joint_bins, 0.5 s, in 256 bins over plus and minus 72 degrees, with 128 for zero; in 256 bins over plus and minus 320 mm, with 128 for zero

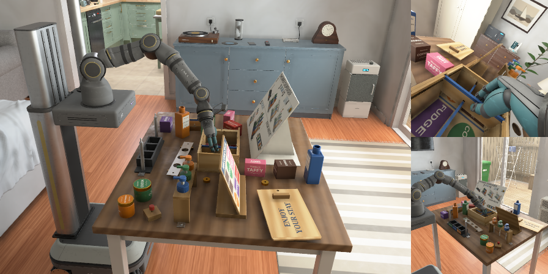R joints -18 67 -44 79 -4 26 100, 596 -207 69, 28 -7 -96, 2 -100 8, 0, tips 13 33 104, 18 46 105, 3 45 105. Torso joints 577. Base. Camera 649 -1364 692, -7 89 -44, 100 9 1

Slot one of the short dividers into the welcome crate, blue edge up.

128 131 128 127 129 127 130 2 128 128 128 128 128 128 128 128 128 128 128 128 128
